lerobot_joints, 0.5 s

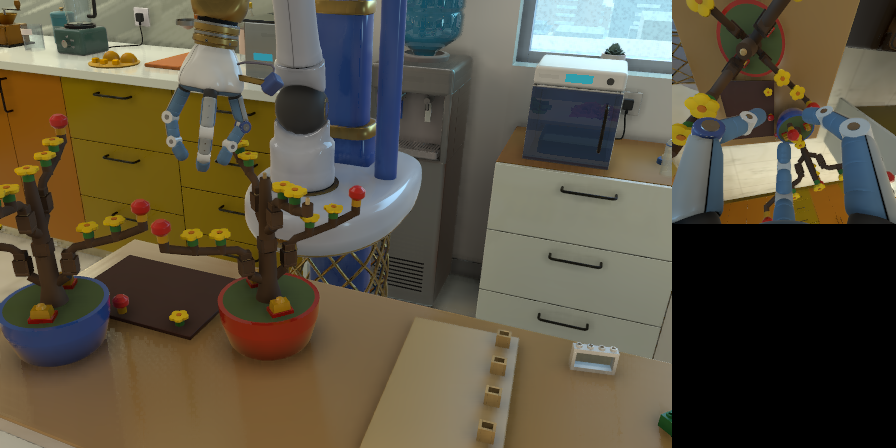R joints -14 11 -1 92 -8 68 41, 519 72 308, 19 -9 -98, 88 -43 21, 48, tips 0 -32 146, 28 16 147, -28 16 146. Torso joints 503. Base. Camera 1198 559 585, -84 -35 -42, -39 92 1
{"j1.pos": -13.5, "j2.pos": 10.7, "j3.pos": -0.9, "j4.pos": 91.7, "j5.pos": -7.6, "j6.pos": 68.3, "j7.pos": 41.3, "grip.pos": 34, "thumb_x.pos": 0.0, "thumb_y.pos": -31.7, "thumb_z.pos": 146.2, "index_x.pos": 28.1, "index_y.pos": 15.9, "index_z.pos": 146.8, "middle_x.pos": -27.8, "middle_y.pos": 16.1, "middle_z.pos": 146.4, "t1.pos": 502.9, "forward.pos": 0.0, "left.pos": 0.0, "turn_left.pos": 0.0}

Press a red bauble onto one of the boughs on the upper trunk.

{"j1.pos": -3.9, "j2.pos": 3.9, "j3.pos": -6.2, "j4.pos": 109.7, "j5.pos": -5.4, "j6.pos": 50.9, "j7.pos": 20.7, "grip.pos": 34, "thumb_x.pos": 0.0, "thumb_y.pos": -31.4, "thumb_z.pos": 145.8, "index_x.pos": 28.1, "index_y.pos": 15.9, "index_z.pos": 146.8, "middle_x.pos": -28.4, "middle_y.pos": 16.5, "middle_z.pos": 146.0, "t1.pos": 502.9, "forward.pos": 0.0, "left.pos": 0.0, "turn_left.pos": 0.0}
